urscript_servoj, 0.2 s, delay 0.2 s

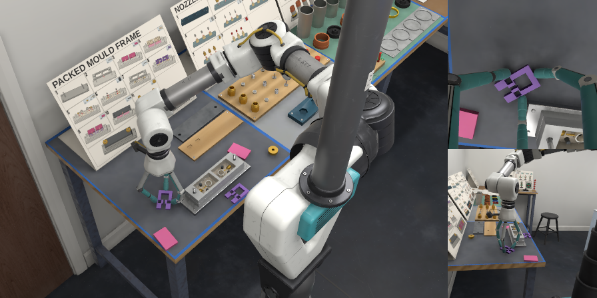R joints 76 27 -107 85 -102 66 -7, 483 -53 812, 0 -1 -100, -35 -94 1, 43, tips 0 -27 199, 23 13 199, -26 15 199. Torso joints 469. Base. Camera -283 517 2182, 43 -46 -78, -72 -69 1
servoj([1.3182, 0.4689, -1.8754, 1.4780, -1.7849, 1.1465, -0.1159])
rq_move(192)
set_thumb([0.000, -0.027, 0.199])
set_index([0.023, 0.013, 0.199])
set_middle([-0.026, 0.015, 0.199])
set_torso([0.469])
set_base([0.000, 0.000, 0.0000])

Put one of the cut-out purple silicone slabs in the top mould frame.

servoj([1.3230, 0.4741, -1.8743, 1.4888, -1.7844, 1.1494, -0.1122])
rq_move(218)
set_thumb([0.000, -0.020, 0.197])
set_index([0.016, 0.009, 0.197])
set_middle([-0.016, 0.009, 0.197])
set_base([0.000, 0.000, 0.0001])
